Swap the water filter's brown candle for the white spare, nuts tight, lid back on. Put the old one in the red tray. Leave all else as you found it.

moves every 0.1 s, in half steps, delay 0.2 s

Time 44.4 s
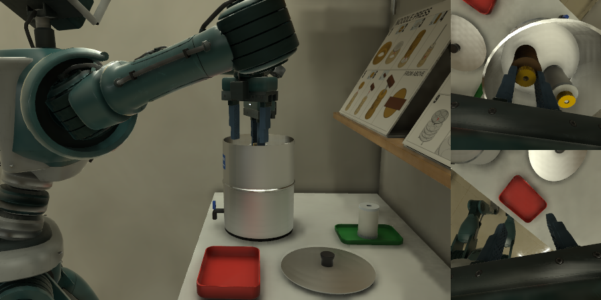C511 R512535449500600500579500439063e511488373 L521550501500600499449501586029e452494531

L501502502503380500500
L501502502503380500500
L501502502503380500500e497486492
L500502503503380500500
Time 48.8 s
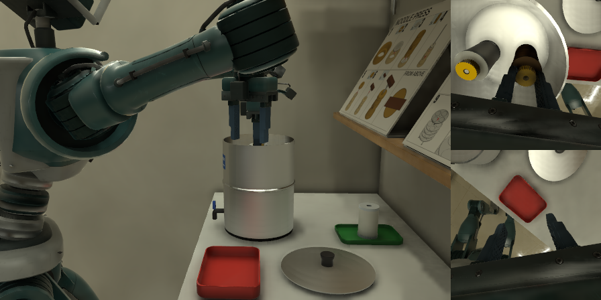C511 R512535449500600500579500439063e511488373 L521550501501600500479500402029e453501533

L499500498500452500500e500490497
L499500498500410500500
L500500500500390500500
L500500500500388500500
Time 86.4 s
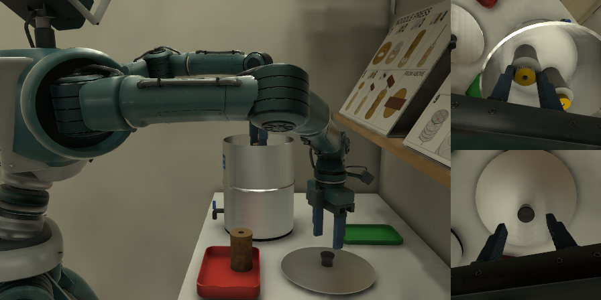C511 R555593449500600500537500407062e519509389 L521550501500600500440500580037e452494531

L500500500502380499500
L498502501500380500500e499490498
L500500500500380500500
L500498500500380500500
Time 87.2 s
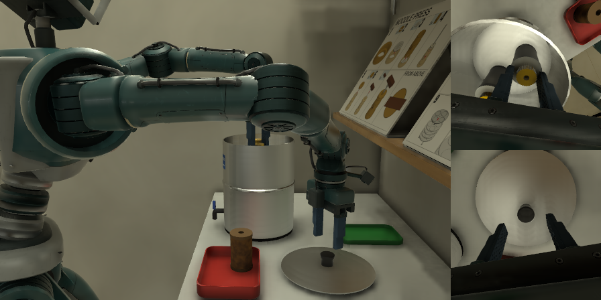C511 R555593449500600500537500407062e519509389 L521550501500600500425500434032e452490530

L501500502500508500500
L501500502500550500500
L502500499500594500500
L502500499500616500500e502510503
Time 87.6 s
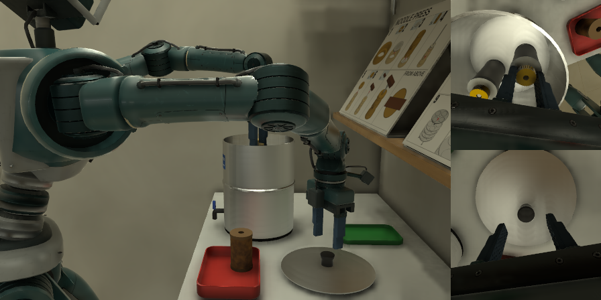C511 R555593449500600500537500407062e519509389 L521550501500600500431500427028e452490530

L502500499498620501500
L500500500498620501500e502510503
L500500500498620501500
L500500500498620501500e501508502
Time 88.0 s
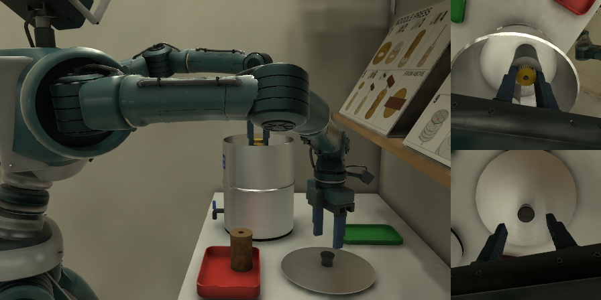C511 R555593449500600500537500407062e520509389 L521550501500600500400500507028e452493531

L500500500500620500500
L500500500501620502500
L500500500501620502500e502506499
L500500500500620500500
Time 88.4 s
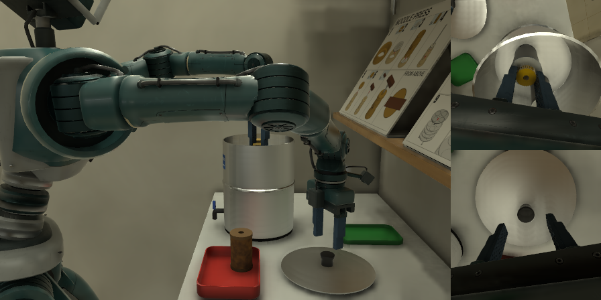C511 R555593449500600500537500407062e519509389 L521551501500600500442500582028e452495532

L498500501501620502500
L498498501501620502500e500504500
L498498501501620502500
L498498501500620500500
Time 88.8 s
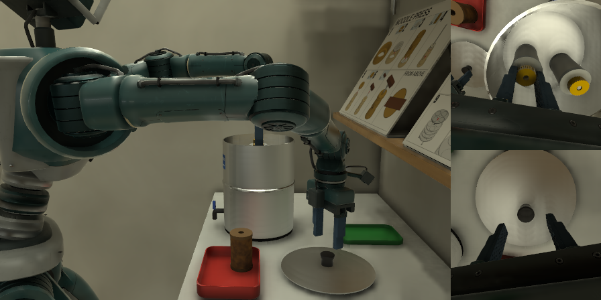C511 R555593449500600500537500407062e519509389 L521551501500600500516500599028e453497532

L498498501500620500500e502508503
L500498503501620502500
L500498503501620502500e500500497
L500498503500620500500
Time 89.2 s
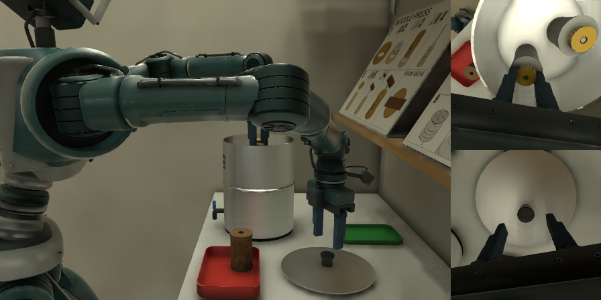C511 R555593449500600500537500407062e520509389 L521551501500600500591500541028e453499532

L501498502500620500500
L501498502500620500500e503506500
L501498502500620500500
L501498502500620500500e502498499
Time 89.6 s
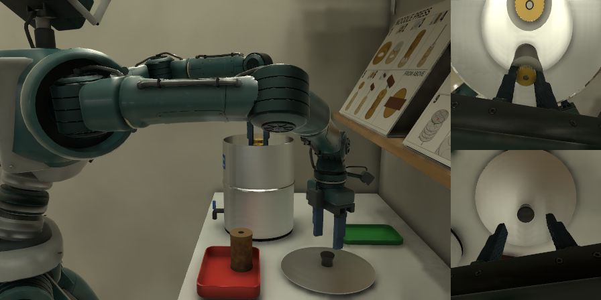C511 R555593449500600500537500407062e519509389 L521551501500600500589500454028e453500533

L501498502500620500500
L503498500500620500500
L503498500500612500510
L503498500500570500509e500498497
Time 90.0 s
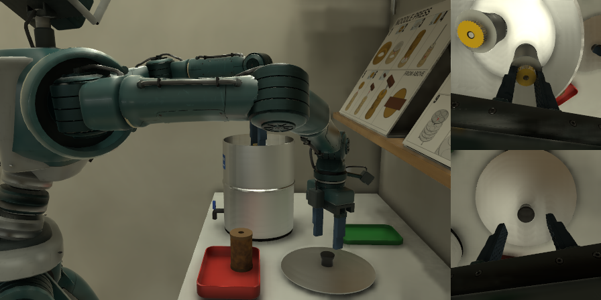C511 R555593449500600500537500407062e520509389 L521551501500600500532499405028e453500533

L502500499500526500500
hold
hold
L500500500
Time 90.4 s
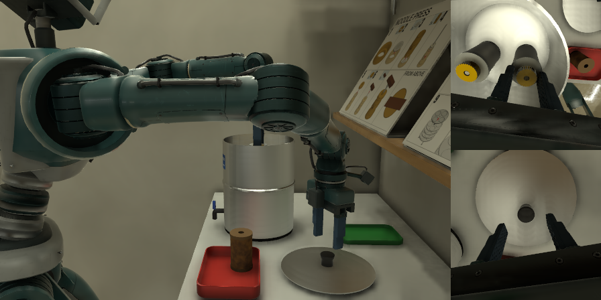C511 R555593449500600500537500407062e519509389 L521551501500600500479500402037e453501533

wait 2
L500500500500452500500
L498500501502402499500
L498500501502382499500e498492501
L500500500500380500500
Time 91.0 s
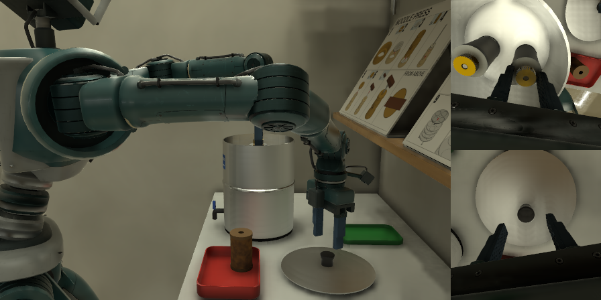C511 R555593449500600500537500407062e519509389 L521551501500600500514500401037e453501533

L500500500500380500500
L499502498500380500500e499492498
L500500500500380500500
L500498500500380500500
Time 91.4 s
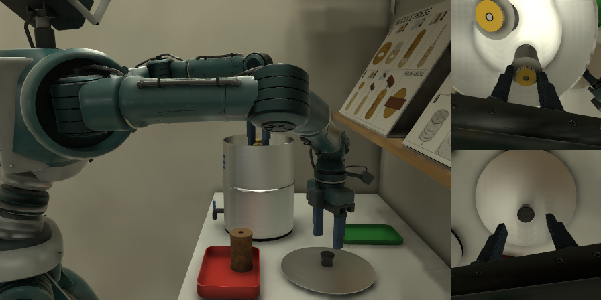C511 R555593449500600500537500407062e519510389 L521551501500600500585500448037e453499533

L500500500500380500500
L500500500502380499500e499490498
L500500500502382499500
L500500500500380500500
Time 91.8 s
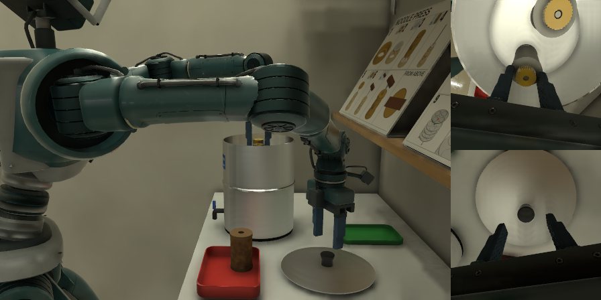C511 R555593449500600500537500407062e519509389 L521551501500600500594500533037e453498532

L500502500500380500500e499494498
L500500500500380500500
L500498500500380500500e498486497
L500500500500380500500
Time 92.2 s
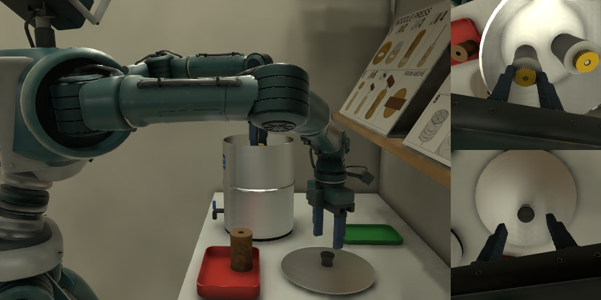C511 R555593449500600500537500407062e519509389 L521551501500600500544500590037e453497532

L500500500502380499500
L498500501502380499500
L498500501500380500500e497488500
L500500500499380498500
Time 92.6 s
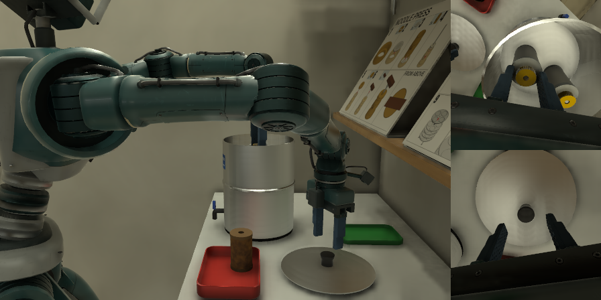C511 R555593449500600500537500407062e520509389 L521551501500600501449499586037e452495531

L502500499500380497500
L500500500500380500500e498490497
L500500500500380500500
L500500500500382500500
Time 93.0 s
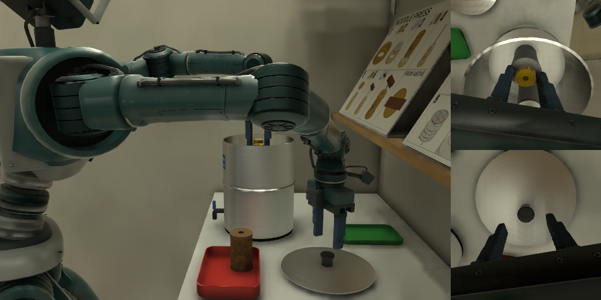C511 R555593449500600500537500407062e520509389 L521551501500600500401500514037e452493531

L500500500500380500500e496484495
L501500502502388499480
L500498500502430499500
L499500498500474500500
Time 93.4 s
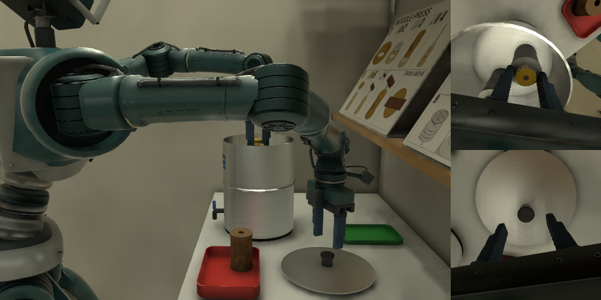C511 R555593449500600500537500407062e520509389 L521551501500600500425500434037e452490530

hold
L500500500500508500500
L500500500500550500500
L500500500498594501500
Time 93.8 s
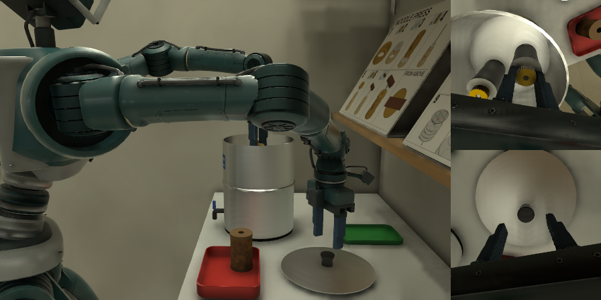C511 R555593449500600500537500407062e520509389 L521551501500600500431500427029e452490530

L500500500498616501500e501510504
L500500500498620501500
L500500500498620501500
L500500500498620501500e501510502
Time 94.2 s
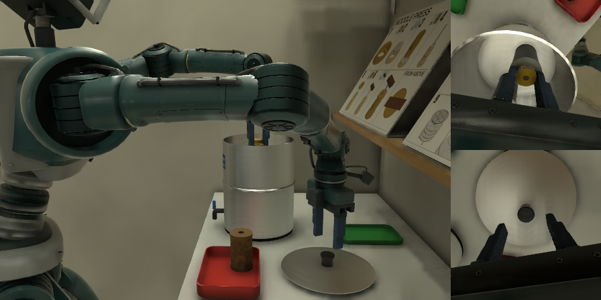C511 R555593449500600500537500407062e520509389 L521551501500600500400500496029e452492531

L500500500500620503500
L498500501501620502500
L498500501501620502500e501508502
L498500501501620502500
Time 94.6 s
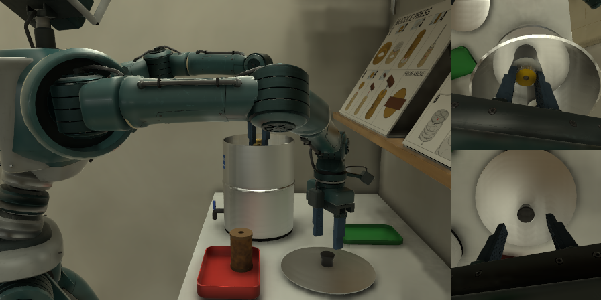C511 R555593449500600500537500407062e519509389 L521551501500600500434500575029e452495532

L498500501501620502500
L498500501501620502500e502504499
L498500501501620502500
L498500501501620502500
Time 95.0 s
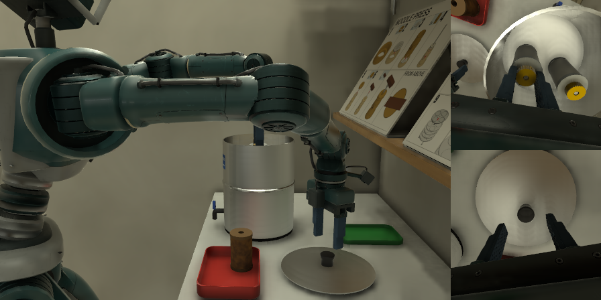C511 R555593449500600500537500407062e519509389 L521551501500600500516500599029e452497532

L498500501501620502500e502504499
L498500501501620502500
L498500501501620502500
L498500501500620500500e501502502
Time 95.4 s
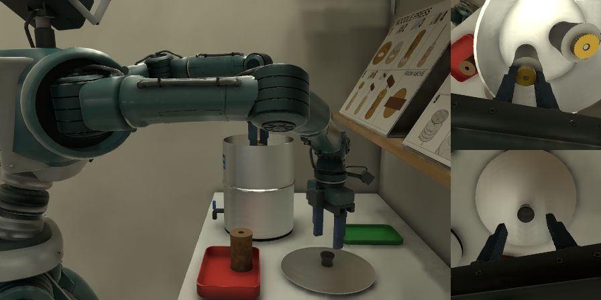C511 R555593449500600500537500407062e519509389 L521551501500600500587500550029e453498532

L498500501500618500500
L500500503500620500500
L501500502501620502500
L501500502501620502500e500502497
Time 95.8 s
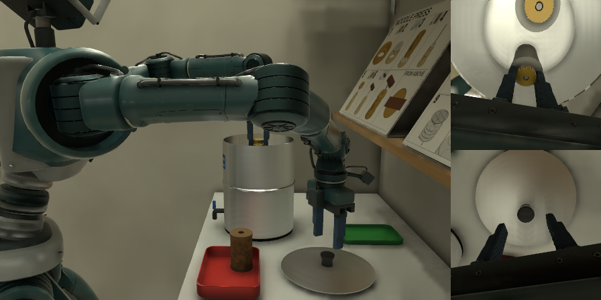C511 R555593449500600500537500407062e519509389 L521551501501600500594499465029e453500533

L501500502500620500500
L501500502500620500500
L501500502501620502500e500500497
L500500500501612502510
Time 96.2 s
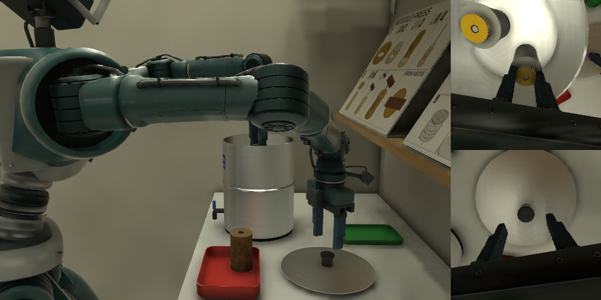C511 R555593449500600500537500407062e519509389 L521551501500600500532500405028e453501533

L500500500500570500508
L500500500500526500500
hold
hold
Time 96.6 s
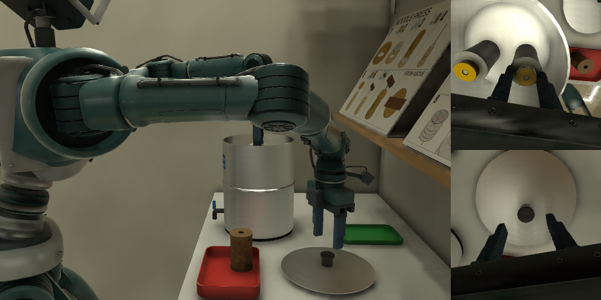C511 R555593449500600500537500407062e520509389 L521551501500600500479500402037e453501533

L502500499500500500500
hold
hold
hold
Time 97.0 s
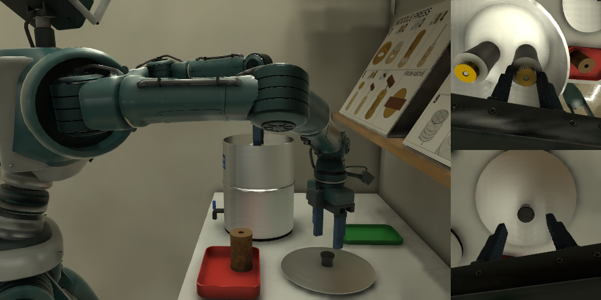C511 R555593449500600500537500407062e520509389 L521551501500600500479500402037e453501533

L500500500500454500500
L499500498500408500500
L499500498500390500500e499490498
L500500500500388500500
L500498500502388499500
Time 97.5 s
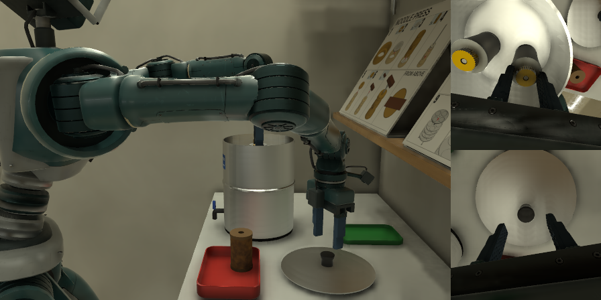C511 R555593449500600500537500407062e520509389 L521551501500600500521500402037e453500533

L500500500500388500500
L500500500500388500500e499492498
L500500503500388500500
L500498500500388500500
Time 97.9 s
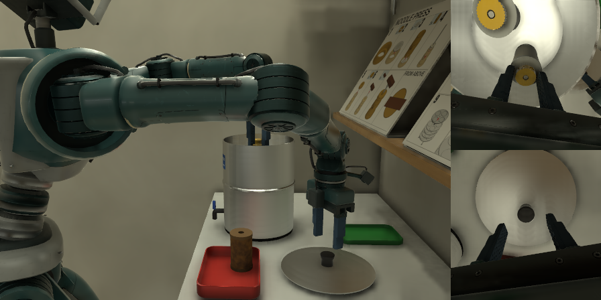C511 R555593449500600500537500407062e519509389 L521551501500600500587500450037e453499532

L500500500500388500500
L500502500502388499500e499490498
L500502500502388499500
L500498500500388500500
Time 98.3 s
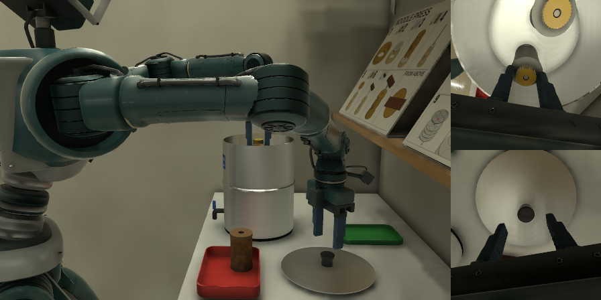C511 R555593449500600500537500407062e519509389 L521551501500600500595500530037e453498532

L500500500500388500500e499494498
L500500500500388500500
L500500500500388500500
L500500500500388500500e496490498
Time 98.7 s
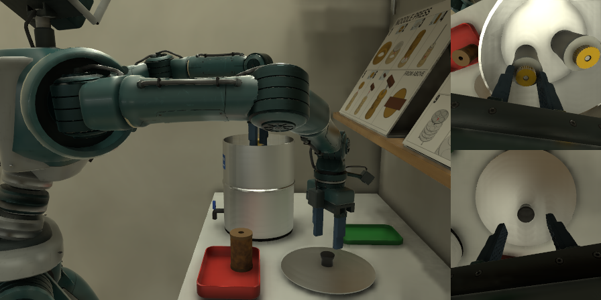C511 R555593449500600500537500407062e520509389 L521551501500600501542500591037e453497532

L500500500500388500500
L500500500500388500500
L498500501500388500500e497488500
L498500501502388499500
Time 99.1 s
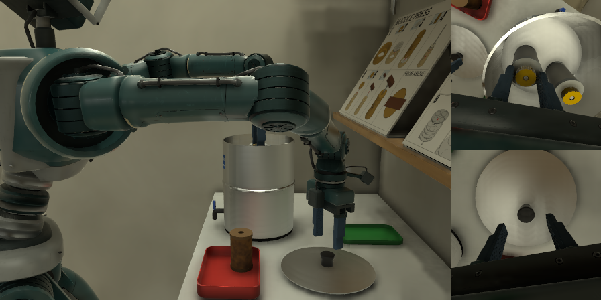C511 R555593449500600500537500407062e519509389 L521551501499600500462500592037e453496531

L500498500502388499500
L500500500500388500500
L500500500500396500481e498488497
L500500500502434499500
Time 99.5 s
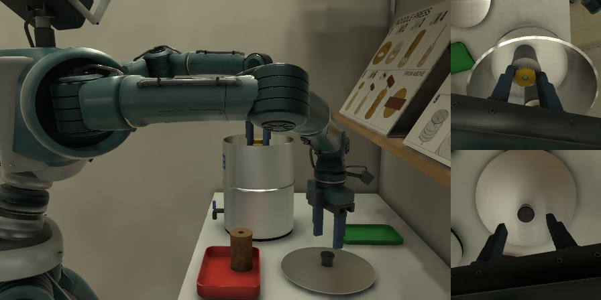C511 R555593449500600500537500407062e519509389 L521551501500600500406500534037e452494531

L500500500502476499500
L499500498500496500500
L499500498500508500500
L499500498500546500500
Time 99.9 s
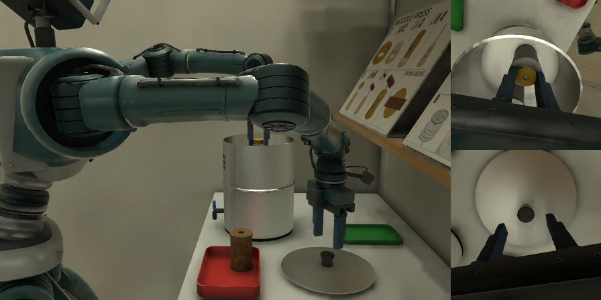C511 R555593449500600500537500407062e519509389 L521551501500600500400500495029e452492530

L499500498498586501500
L499500498498606501500
L499500498498612501500e500506503
L499500498498612501500
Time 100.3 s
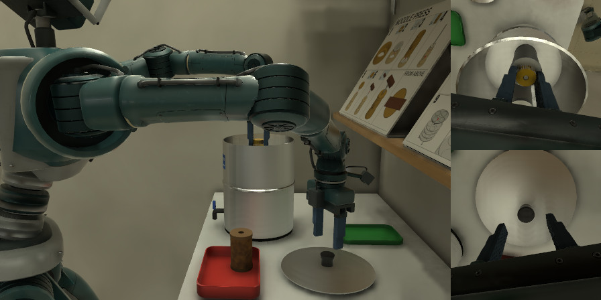C511 R555593449500600500537500407062e520509389 L521551501500600500407500536029e452494531

L497500500498610501500
L497500500498610501500
L497500500500610503500e500506500
L497500500500610503500
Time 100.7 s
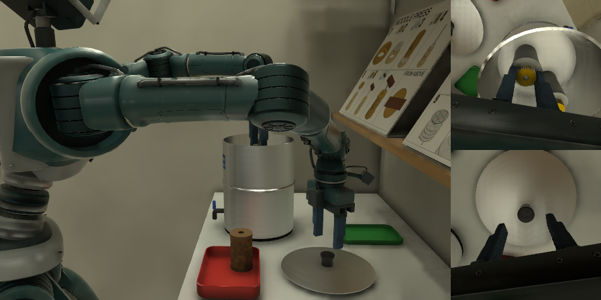C511 R555593449500600500537500407062e519509389 L521551501500600500462500593029e452496532

L497500500501610502500
L498500501500610500500e501502502
L498500501500610500500
L498500501501612502500
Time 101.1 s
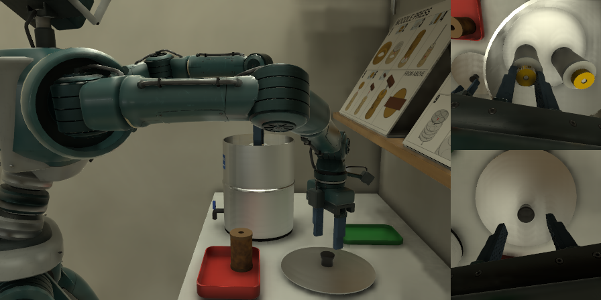C511 R555593449500600500537500407062e519509389 L521551501500600500541500591029e453497532

L498500501501604502500
L498500501501564502500
L498500501500524500500
hold
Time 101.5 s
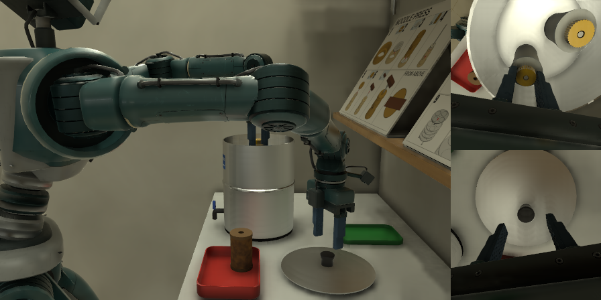C511 R555593449500600500537500407062e519509389 L521551501500600500590500543029e453499532

hold
L498500501500512500500
L498500501500526500500e502494499
L498500501501532502500
